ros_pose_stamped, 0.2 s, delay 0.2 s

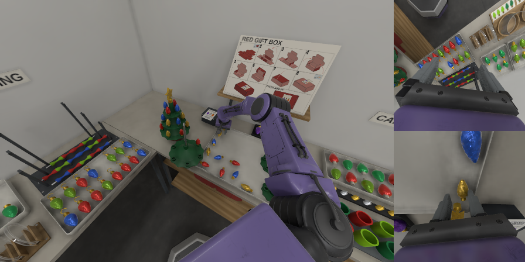R 605 -493 42, 17 -16 -97, 70 71 1, 40. L 475 401 424, 0 0 -100, 21 98 0, 94. Base. Head -28 46. Camera 121 -38 708, 61 -33 -72, -47 -88 0
right_pose: {position: {x: 0.6049, y: -0.4930, z: 0.0417}, orientation: {x: 0.377, y: 0.918, z: -0.043, w: 0.112}}
right_gripper: {position: 0.0399}
left_pose: {position: {x: 0.4751, y: 0.4006, z: 0.4239}, orientation: {x: -0.104, y: -0.995, z: 0.002, w: 0.001}}
left_gripper: {position: 0.0940}
base: {forward: 0.0000, left: 0.0000, turn_left: 0.000}
head: {pan: -0.487, tilt: 0.803}

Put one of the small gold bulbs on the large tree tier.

right_pose: {position: {x: 0.6042, y: -0.4934, z: 0.0310}, orientation: {x: 0.378, y: 0.918, z: -0.043, w: 0.112}}
left_pose: {position: {x: 0.4751, y: 0.4008, z: 0.4239}, orientation: {x: -0.104, y: -0.995, z: 0.002, w: 0.001}}
head: {pan: -0.487, tilt: 0.800}
